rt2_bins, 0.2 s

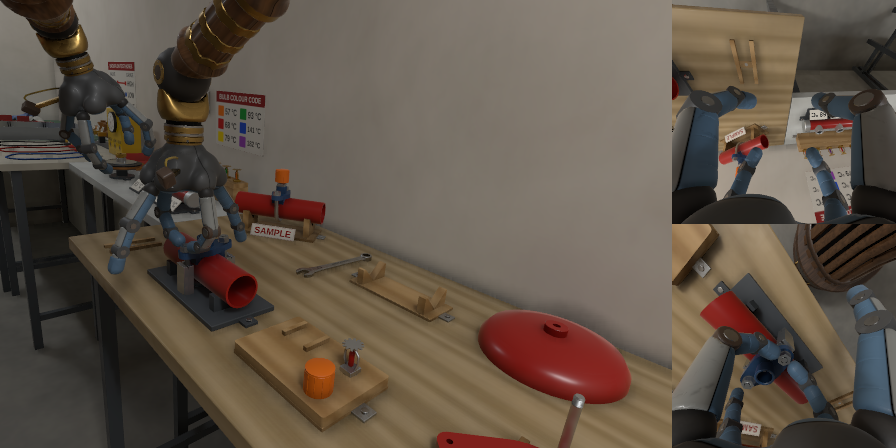R 491 43 974, 0 -1 -100, -13 99 -1, 20, tips 0 -20 163, 117 0 177, 1 20 162, -117 0 177. L 500 405 1086, 39 15 -91, -70 69 -19, 110, tips 0 65 179, 64 0 179, 0 -65 179, -65 0 178. Base. Camera 199 -593 1238, 69 67 -29, 71 -69 9

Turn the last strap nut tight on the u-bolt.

0 127 128 128 128 129 211 224 128 128 128 138 128 122 128 128 128 118 128 122 128 128 128 128 128 128 111 128 128 128 128 128 128 128 128 128 128 128 128 128 128 128
